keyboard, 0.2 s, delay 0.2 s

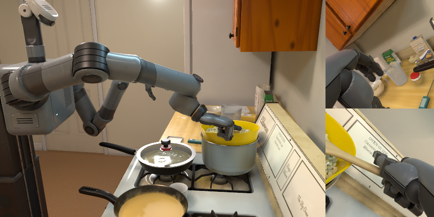R 209 399 901, 26 95 -18, 93 -30 -21, 0, tips 66 95 79, 25 44 58, 6 43 54, -14 41 48. L -23 303 1331, 42 88 23, -76 48 -43, 65, tips 17 -6 124, 27 -87 124, 6 -88 125, -13 -40 67. Base. Camera 1507, -1 28 96, 100 3 0

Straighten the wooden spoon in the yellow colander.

R> index 1 4 1 middle 0 8 3 ring 0 9 5 L> x1
